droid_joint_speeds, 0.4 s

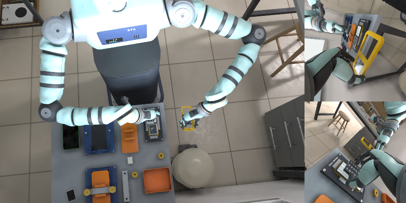R joints 67 34 -66 107 89 -66 13, 398 51 65, -1 0 -100, 8 100 0, 19, tips 14 18 91, 14 61 92, 5 37 53. L joints 45 76 -52 115 102 -40 -56, 474 216 74, 49 -4 -87, 7 100 0, 28, tips 12 -12 104, 12 -67 105, 5 -38 52. Torso joints 232. Camera 621 18 1179, -25 5 -97, 18 98 0

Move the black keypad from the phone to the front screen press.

[-0.05, 0.57, 0.21, 0.21, 0.56, -0.04, -0.39, 0.95, 0.000, 0.000, 0.000, 0.000, 0.000, 0.000, 0.000, 0.000, 0.000, 0.00, 0.00, 0.00, 0.00, 0.00, 0.00, -0.01, 0.83, 0.000, 0.000, 0.000, 0.000, 0.000, 0.000, 0.000, 0.000, 0.000, 0.000]
